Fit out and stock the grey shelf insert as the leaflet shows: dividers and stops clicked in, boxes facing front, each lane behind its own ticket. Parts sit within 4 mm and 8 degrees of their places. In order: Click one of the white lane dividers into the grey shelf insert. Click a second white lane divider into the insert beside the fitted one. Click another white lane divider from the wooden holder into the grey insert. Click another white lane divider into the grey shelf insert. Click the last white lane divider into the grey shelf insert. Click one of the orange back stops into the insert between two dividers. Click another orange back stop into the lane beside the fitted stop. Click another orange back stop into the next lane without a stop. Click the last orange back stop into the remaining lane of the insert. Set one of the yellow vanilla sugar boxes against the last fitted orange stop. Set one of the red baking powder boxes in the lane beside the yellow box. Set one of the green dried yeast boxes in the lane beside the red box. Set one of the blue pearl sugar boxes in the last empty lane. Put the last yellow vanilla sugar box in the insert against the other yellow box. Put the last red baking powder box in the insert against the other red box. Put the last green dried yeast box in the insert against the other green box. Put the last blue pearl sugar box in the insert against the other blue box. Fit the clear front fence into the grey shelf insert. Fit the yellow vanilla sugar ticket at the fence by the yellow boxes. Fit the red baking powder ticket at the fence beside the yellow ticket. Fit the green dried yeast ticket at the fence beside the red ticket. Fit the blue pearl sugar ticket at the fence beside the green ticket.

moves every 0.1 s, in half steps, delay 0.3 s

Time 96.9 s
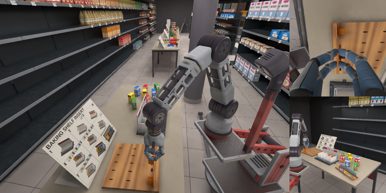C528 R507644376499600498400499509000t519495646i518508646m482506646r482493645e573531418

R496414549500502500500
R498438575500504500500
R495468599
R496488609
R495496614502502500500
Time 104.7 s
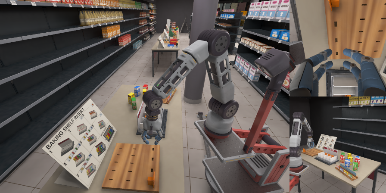C528 R505646398498600499401498510027t519478647i518522647m482522646r482478647e577527430

R499502401500498500500
R500502409
R500508421
R500516436498500498500
R501528458
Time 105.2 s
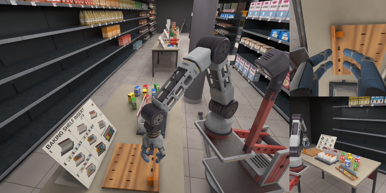C528 R505647373499600499400499510027t519478647i518522647m482522646r482478647e572533417

R501534476
R499524490
hold
hold
R502522502t500502500i500498500m500499500r500502500
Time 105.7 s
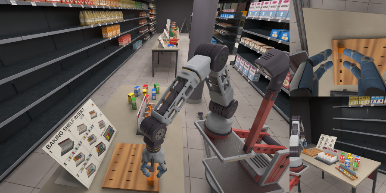C528 R505653358500600499400500510027t519478647i518522647m482522646r482478647e568538408

R502542502t500506500i500495500m500496500r500506500
R502546500i500495500
R502532500t500506500i500495500m500496500r500506500
R500516500t500506500i500495500m500496500r500506500
Rt500506500i500495500m500496501r500506500
